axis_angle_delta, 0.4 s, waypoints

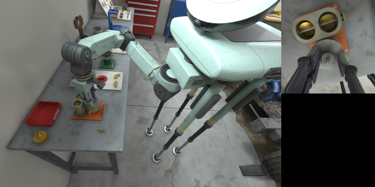R 614 -17 993, 0 0 -100, -54 -84 0, 35. Base. Camera 529 386 1500, -24 -60 -77, -96 25 11

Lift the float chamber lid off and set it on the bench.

position: 0.0 -0.1 -0.2; rotation: 0.80 -0.60 0.00 0.1; gripper: 1.5
base: 0.0 0.0 0.0
